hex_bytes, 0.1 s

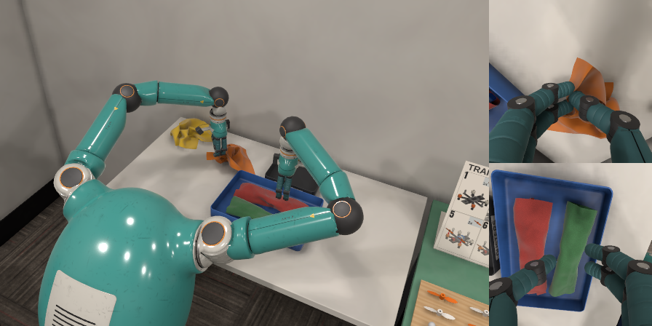R 173 991 1075, 1 100 0, -27 0 -96, 32, tips 0 -25 145, 12 24 147, -12 24 147. L -47 1075 1361, 1 100 0, -37 0 93, 0, tips 0 7 145, 12 -4 147, -12 -3 146. Base. Camera 1163, 3 64 77, 100 -5 0

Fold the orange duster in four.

800800800800800800BF78008008008008008008008008008828357FC7FC816822FFF800800800800800800800800800800800800
